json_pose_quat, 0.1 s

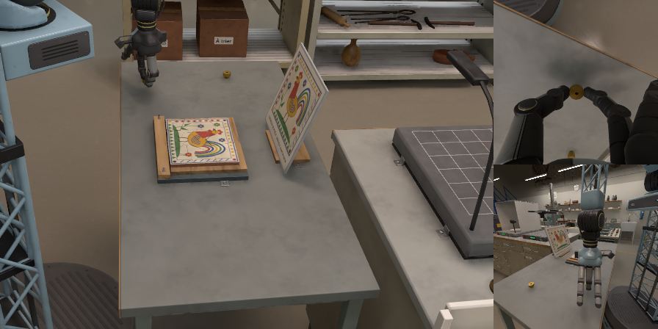R 558 263 60, 2 6 -100, 22 97 6, 23, tips 0 -22 176, 30 125 156, 0 23 180, -30 127 155. Base. Camera -437 -1253 1013, 57 58 -58, 75 -66 7
{"arm": {"position": [0.558, 0.263, 0.060], "rotation": [0.005, 0.112, 0.993, 0.030], "gripper": 0.023, "thumb": [0.000, -0.022, 0.176], "index": [0.030, 0.125, 0.156], "middle": [0.000, 0.023, 0.180], "ring": [-0.030, 0.127, 0.155]}, "base": [0.000, 0.000, 0.000]}

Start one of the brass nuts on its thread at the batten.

{"arm": {"position": [0.557, 0.263, 0.079], "rotation": [0.004, 0.112, 0.993, 0.030], "gripper": 0.008, "thumb": [0.000, -0.014, 0.174], "index": [0.030, 0.127, 0.155], "middle": [0.000, 0.010, 0.176], "ring": [-0.030, 0.126, 0.155]}}
